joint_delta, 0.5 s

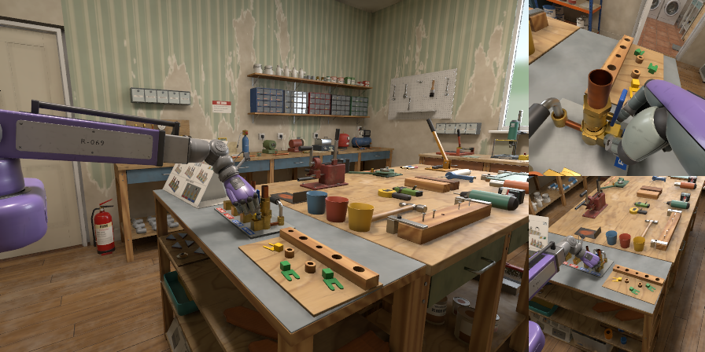R joints 2 82 52 -38 -71 118, 649 -131 57, 40 -1 -92, -20 -98 -8, 0, tips 14 34 122, 16 62 122, 7 33 70, -8 28 64, -17 31 56. Torso joints 677. Base. Camera 167 -767 323, 62 77 -18, 78 -63 0

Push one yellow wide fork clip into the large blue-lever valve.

R498497497489511515500t500499500i500501500m500500500r500499500l500499500 B500500500
